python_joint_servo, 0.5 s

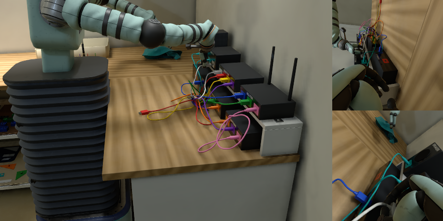R joints 74 30 -63 59 115 -64 -31, 596 -35 115, 6 -1 -100, 19 98 0, 0, tips 14 30 90, 16 43 91, 6 38 52. L joints 39 84 -55 100 131 -27 -97, 508 347 118, 61 5 -79, -9 100 0, 8, tips 14 -25 90, 15 -54 92, 6 -37 62. Torso joints 266. Base. Camera 258 -1318 531, 12 90 -43, 99 -14 -2
right.servo_j([1.287, 0.523, -1.106, 1.022, 2.009, -1.121, -0.535])
right.gripper.move(0.000)
right.move_thumb(0.014, 0.030, 0.090)
right.move_index(0.016, 0.043, 0.091)
right.move_middle(0.006, 0.038, 0.052)
left.servo_j([0.683, 1.473, -0.963, 1.753, 2.284, -0.465, -1.687])
left.gripper.move(0.008)
left.move_thumb(0.014, -0.025, 0.090)
left.move_index(0.015, -0.054, 0.092)
left.move_middle(0.006, -0.037, 0.062)
torso.move(0.266)
base.move(0.000, 0.000, 0.000)

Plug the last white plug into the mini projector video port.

right.servo_j([1.294, 0.500, -1.097, 0.964, 2.022, -1.133, -0.561])
right.move_thumb(0.015, 0.038, 0.086)
right.move_index(0.018, 0.036, 0.088)
left.servo_j([0.686, 1.470, -0.964, 1.748, 2.283, -0.468, -1.685])
left.gripper.move(0.007)
